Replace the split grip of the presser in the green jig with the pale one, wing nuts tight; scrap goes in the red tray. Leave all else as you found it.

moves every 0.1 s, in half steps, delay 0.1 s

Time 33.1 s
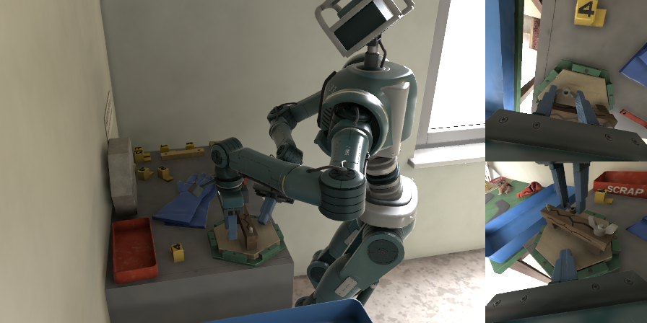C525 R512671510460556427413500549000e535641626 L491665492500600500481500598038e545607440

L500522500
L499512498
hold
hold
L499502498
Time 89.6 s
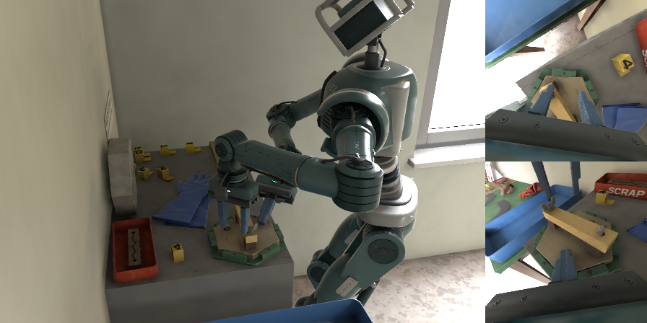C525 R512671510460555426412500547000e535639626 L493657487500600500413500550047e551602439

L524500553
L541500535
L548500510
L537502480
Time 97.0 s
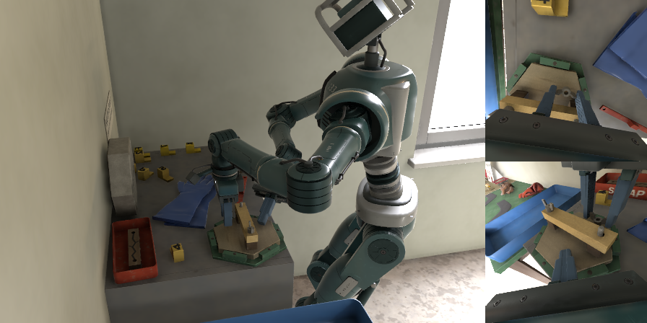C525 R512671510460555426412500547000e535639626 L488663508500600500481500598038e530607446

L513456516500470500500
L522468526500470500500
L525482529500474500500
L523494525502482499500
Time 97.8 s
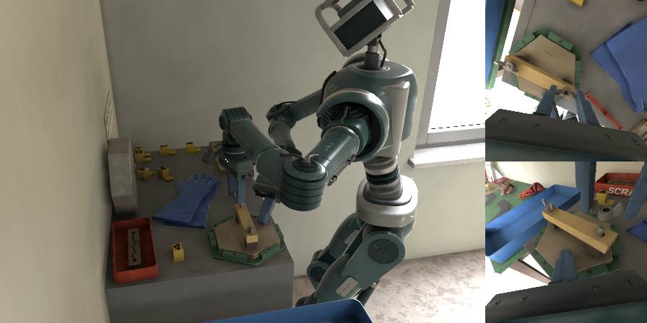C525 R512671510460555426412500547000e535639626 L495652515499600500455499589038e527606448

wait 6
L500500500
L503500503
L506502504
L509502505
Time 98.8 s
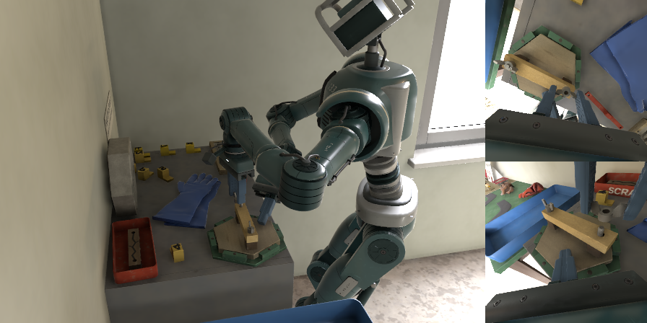C525 R512671510460555426412500547000e535639626 L495653515500600500455500590038e527606448

L509502505
L508502503
L505504502
L503508501
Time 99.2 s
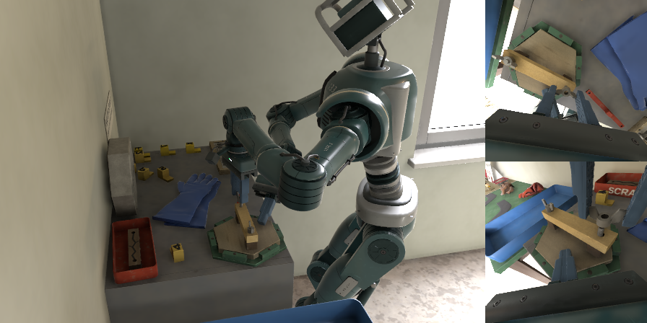C525 R512671510460555426412500547000e535639626 L497653516499600500456499590038e527606448

L500510500
L500510500
L500510500
L500512500
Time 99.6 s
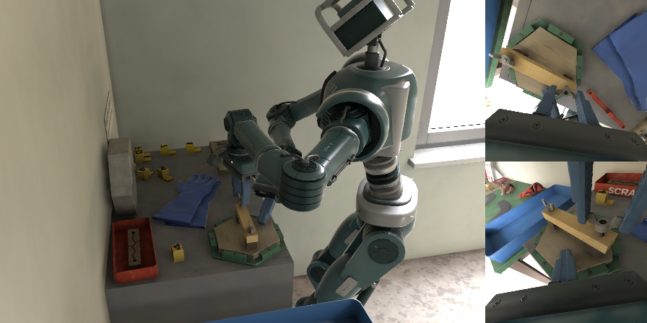C525 R512671510460555426412500547000e535639626 L498655517500600500456500590038e527606448

L499508498500524500500
L499504498500568500500
L500502500500576500500
L500502500500544500500
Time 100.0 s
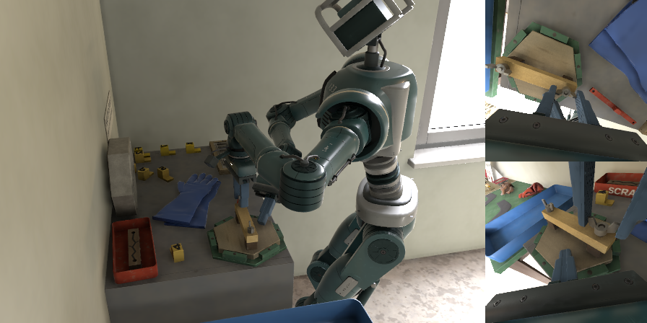C525 R512671510460555426412500547000e535639626 L498656517500600500476500597038e527607448

hold
hold
L500502500500498500510
L500502500500500500509
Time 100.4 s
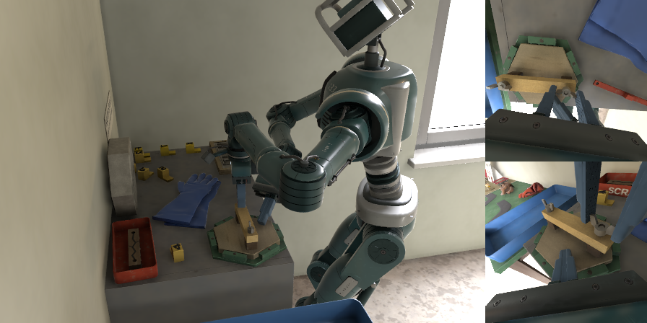C525 R512671510460555426412500547000e535639626 L498656517500600500496500600038e527607448

hold
L497500499
L500500500
L517498499
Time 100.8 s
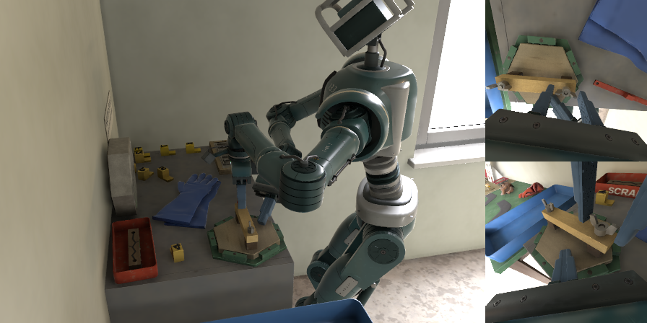C525 R512671510460555426412500547000e535639626 L498656517500600500496500600047e527607448

L531496502
L526496515e491494504
L506498526499496498500e471496514
L470500512499484498500
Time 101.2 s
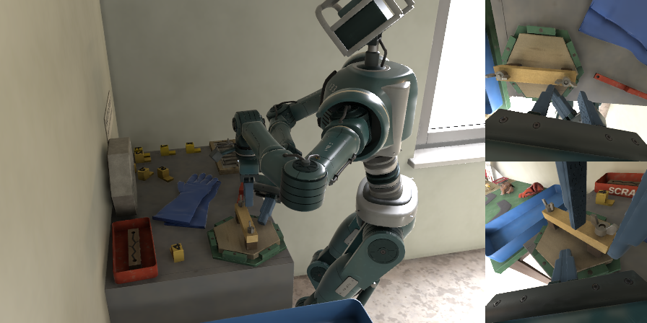C525 R512671510460555426412500547000e535639626 L502655519499600500495500600047e527606447

L443502494500470500500
L436502497500462500500
L441502514500460500500
L468502533500462500500
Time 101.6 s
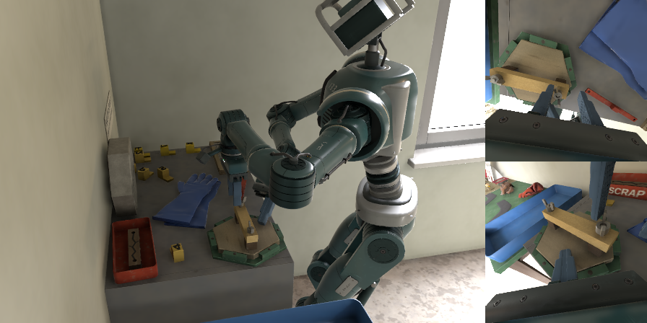C525 R512671510460555426412500547000e535639626 L492656520500600500473501596047e522607451

L496502543501462502500
L525500535501462502500
L542500522500462500500
L544500497500460500500
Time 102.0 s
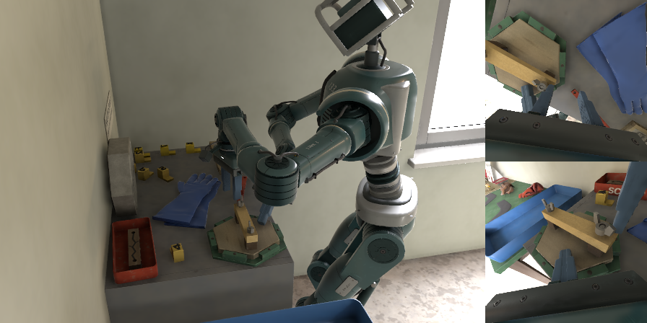C525 R512671510460555426412500547000e535639626 L493656527500600500447500585047e515608456

L531502472500460500500
L505502450500460500500
L480502441500462500500
L459500448500462500500
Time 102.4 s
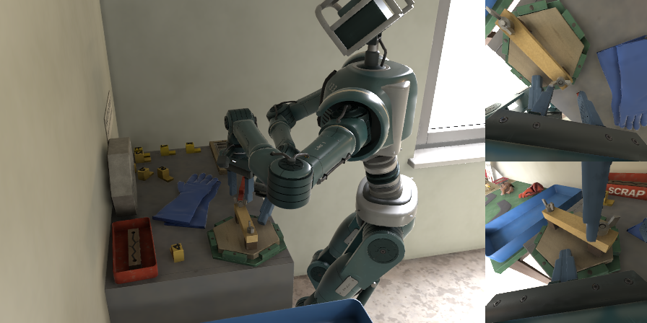C525 R512671510460555426412500547000e535639626 L497656520500600500425500566046e521607451

L449500465500464500500
L451502497500478500500
L463502526
L487502547500500500500
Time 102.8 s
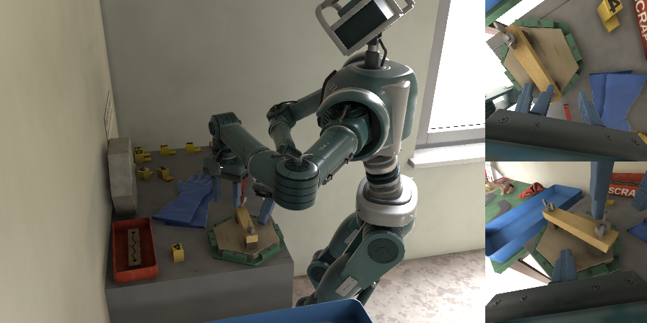C525 R512671510460555426412500547000e535639626 L488656516500600500413500549047e524607449

L512500554500500500500e460498528
L536500544e475494519
L547500524e495498504
L543502493
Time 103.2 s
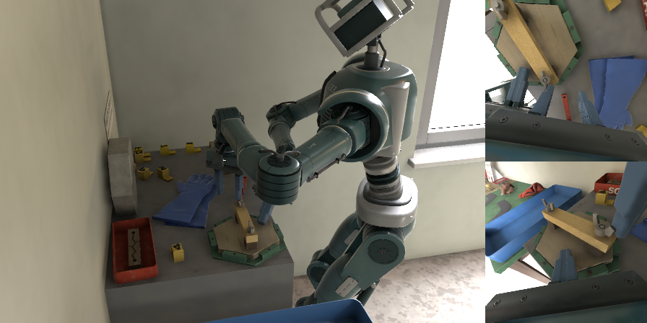C525 R512671510460555426412500547000e535639626 L491656526500600500413500549046e516607455

L530502468
L508502451
L484502446
L463502457
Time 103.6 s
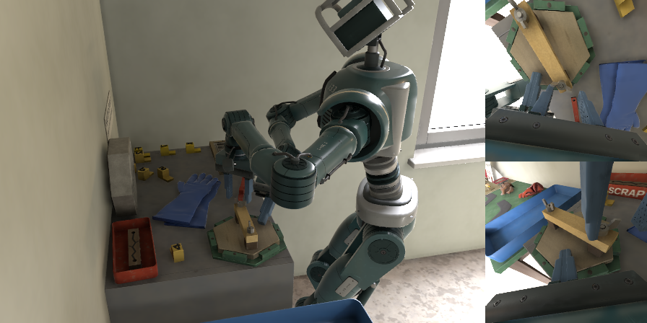C525 R512671510460555426412500547000e535639626 L496656519500600500413500549047e523607450

L451500477
L456500510
L469502535
L493502551
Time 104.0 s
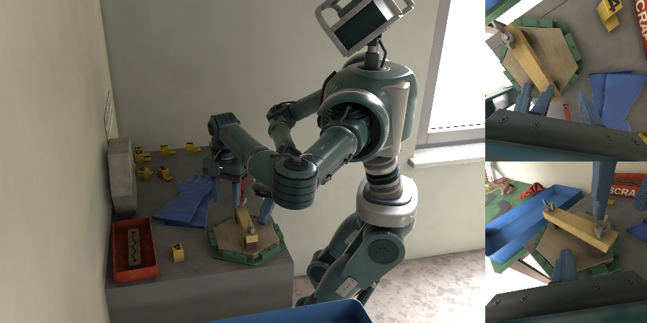C525 R512671510460555426412500547000e535639626 L487656517500600500413500549047e523607450

L517500551
L539500540
L546502517
L540502487
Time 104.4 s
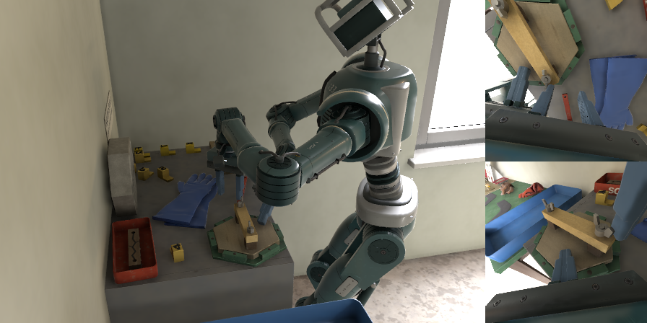C525 R512671510460555426412500547000e535639626 L492656526500600500413500549046e516608455

L528500462
L503500449
L478502447
L458502461
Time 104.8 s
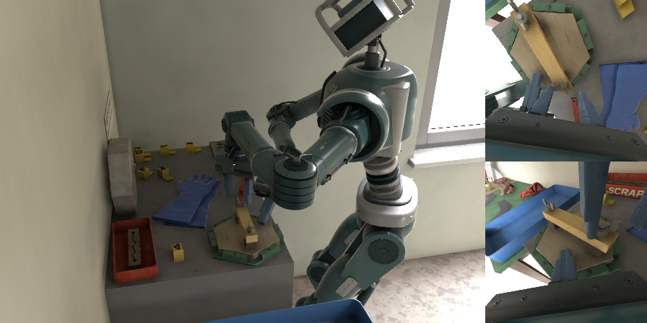C525 R512671510460555426412500547000e535639626 L495656518500600500413500549047e523607450

L451502486
L459502517
L475502539
L499500550
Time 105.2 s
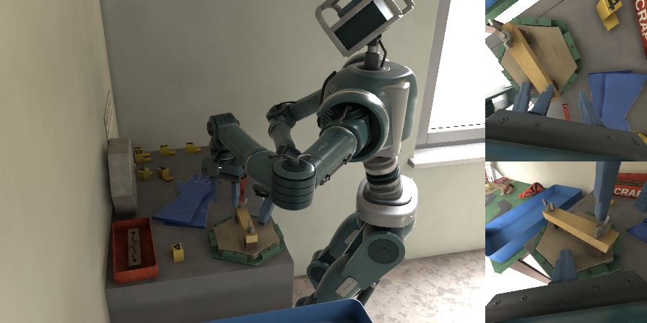C525 R512671510460555426412500547000e535639626 L487657517500600500413500549047e523607450

L522500552
L541500535
L548502510
L539502479
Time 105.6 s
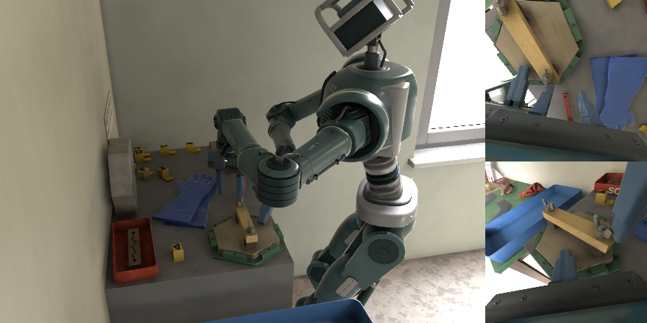C525 R512671510460555426412500547000e535639626 L492657526500600500413500549046e516609455

L527502461500498500500
L520500465500488500500
L517500480499478498500
L504502483499472498500
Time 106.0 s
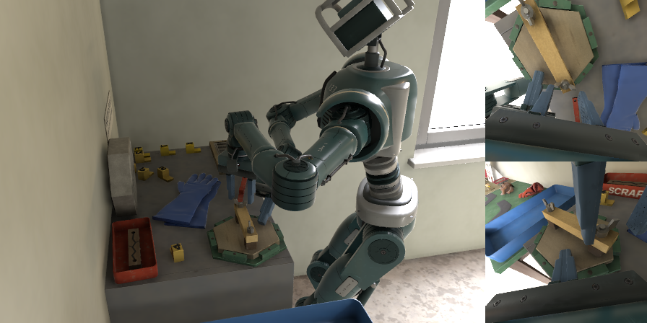C525 R512671510460555426412500547000e535639626 L498657520499600500410499544047e523607450

L492502482500474500500
L489502485500484500500
L495502493500494500500
hold
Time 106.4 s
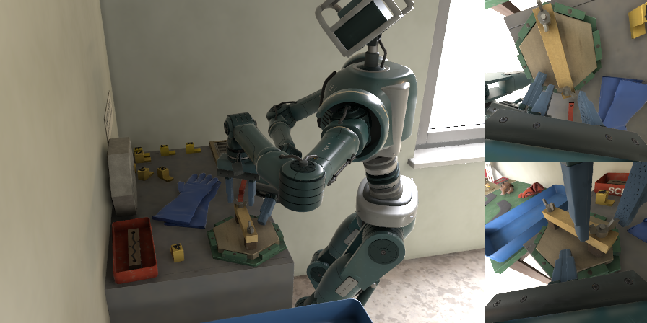C525 R512671510460555426412500547000e535639626 L497657517500600500405500530047e527607448

L500500500
hold
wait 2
L498500501500500500460
L498500501500500500460
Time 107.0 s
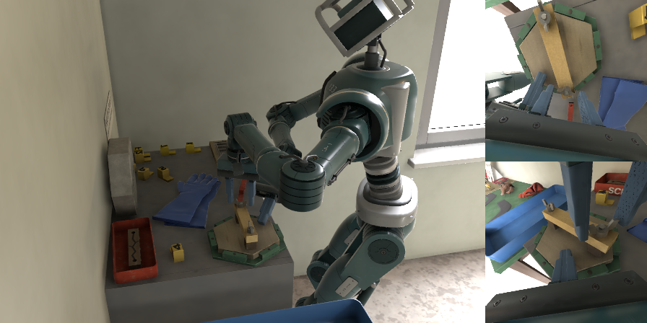C525 R512671510460555426412500547000e535639626 L498657517500600500405500530047e527607448

L499502498500500500460
L499502498500500500490
L499502498500500500490
L499502498500500500490
L499502498500520500500
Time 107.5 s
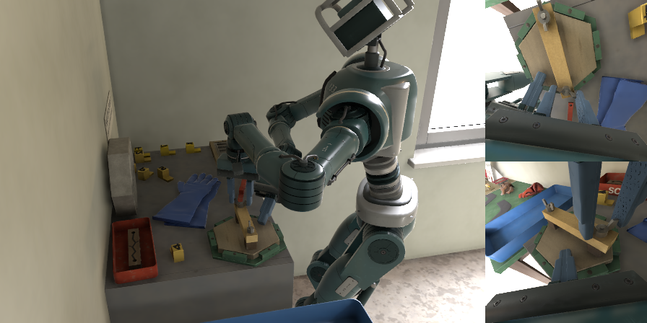C525 R512671510460555426412500547000e535639626 L497657517500600500405500530037e526607448

L499502498500554500500
L499502498500578500500
L499502498502586499500
L499502498502580499500
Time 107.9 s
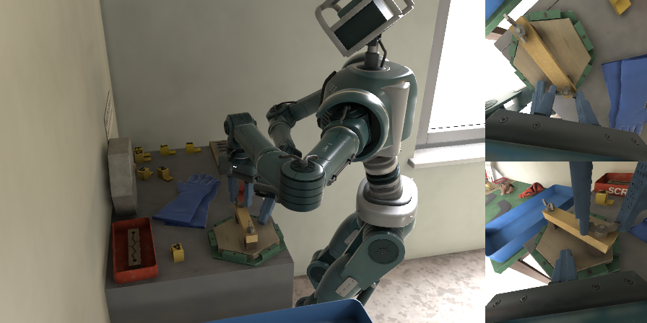C525 R512671510460555426412500547000e535639626 L497657517500600500425500566037e527607448

L499502498500568500500
L499502498500552500500
L499502498500540500500
L500502500500526500500
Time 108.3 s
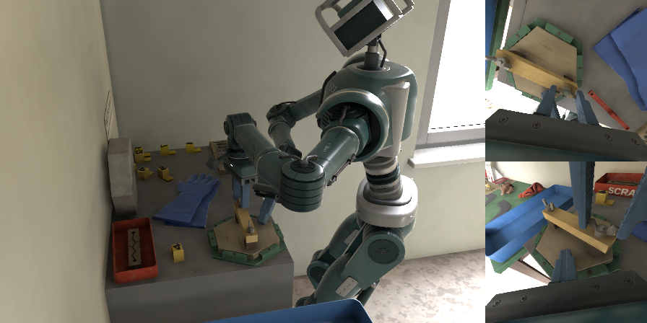C525 R512671510460555426412500547000e535639626 L497657517500600500461500592037e527607448

L500502500500514500500
hold
hold
L499502498500502500511
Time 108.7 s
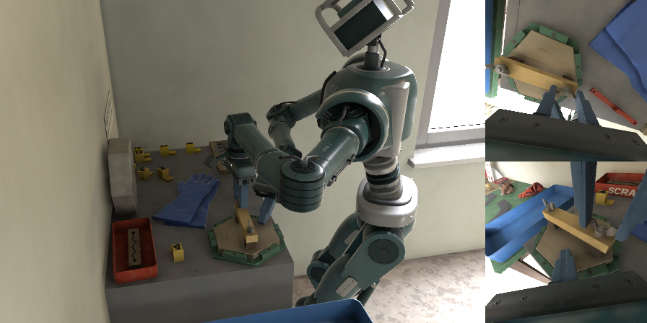C525 R512671510460555426412500547000e535639626 L498657517500600500468500595037e527607448

hold
hold
L498500501
R499510503 L498498501
R498498501 L498484501e497490499
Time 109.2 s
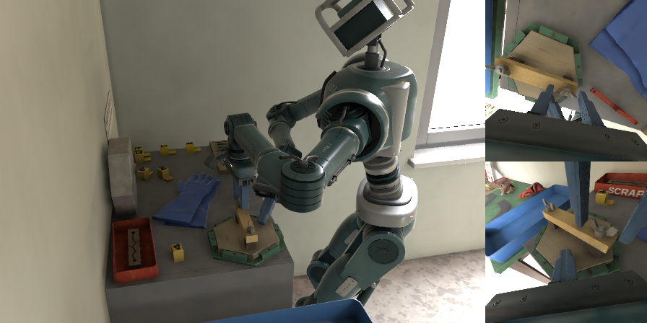C525 R512671510460555426412500547000e535639626 L498657517500600500469500595048e527607448

R498482501 L499468498
R499462498 L500454500
R502456499 L500450500
R502470499 L498466501
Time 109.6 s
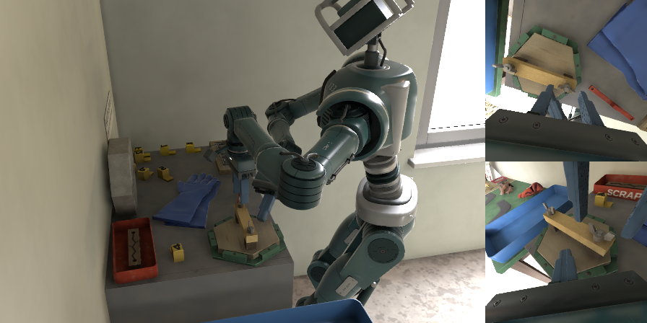C525 R511667510460556427412500548000e533636626 L497651516500600500469500595048e526605448

hold
hold
R500500500
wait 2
L503500501
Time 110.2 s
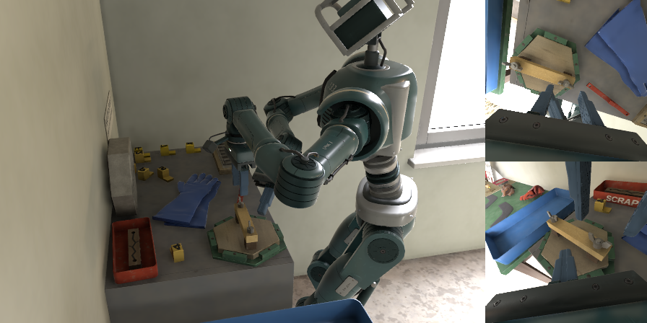C525 R512663510460556427412500548000e532634626 L497647517500600500469500595048e526605448

hold
hold
hold
R504486520500500500540 L502486488500500500522
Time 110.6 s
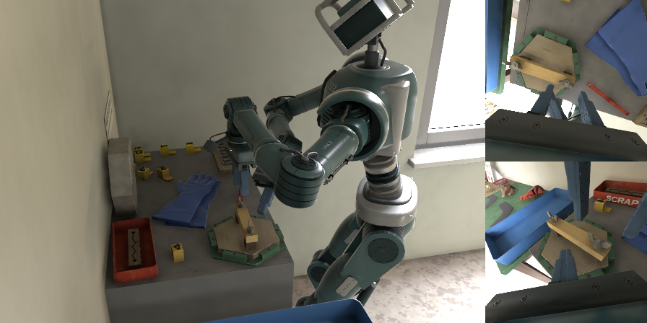C525 R512663510460556427412500548000e532634626 L498646517500600500469500595048e525605448

R511472541500500500540 L503470477
R513464551500500500540 L505462472
R512466549500500500540e500488548 L505464470
R510470544500500500540 L504468472
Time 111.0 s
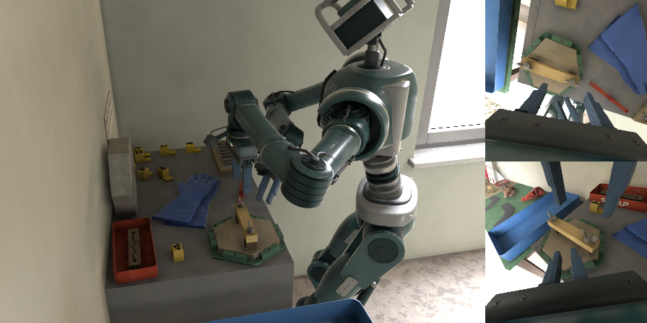C525 R514657518460556427412500548023e532631633 L499640512500600500469500595070e529604446

R509476537500500500533 L503472477
R507484521 L502484488
L500496496
hold
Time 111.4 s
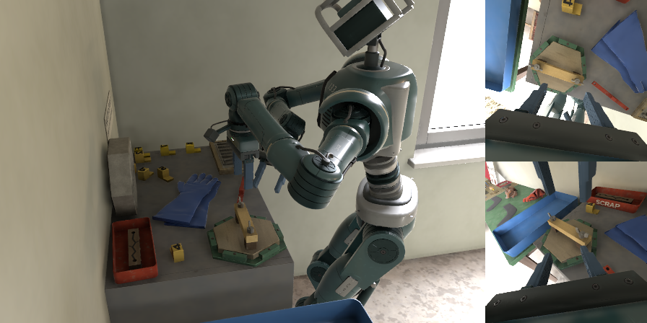C525 R515653525460556427412500548059e532629640 L499636508500600500469500595070e532603445

hold
hold
hold
hold
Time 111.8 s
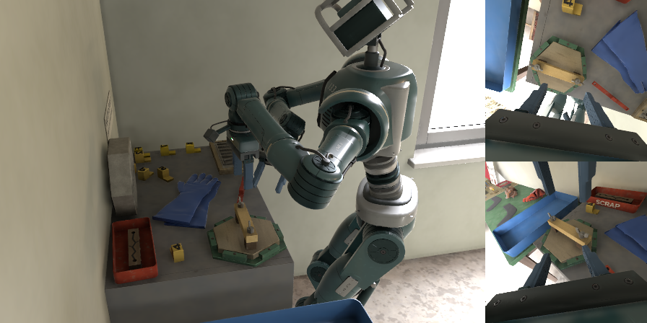C525 R515653525461556427412500548060e532629640 L499636508500600500469500595070e532603445

hold
hold
hold
hold
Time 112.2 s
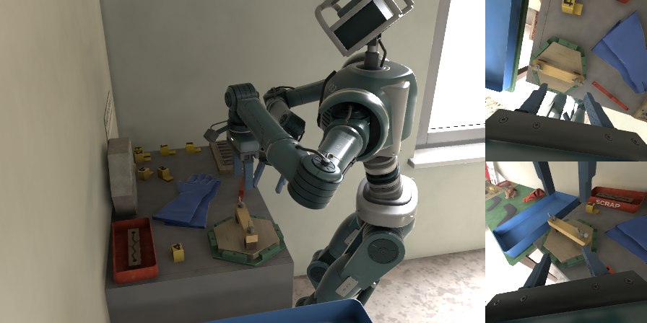C525 R515653525461556427412500548060e532629640 L499636508500600500469500595070e532603445

hold
hold
hold
hold
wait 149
done
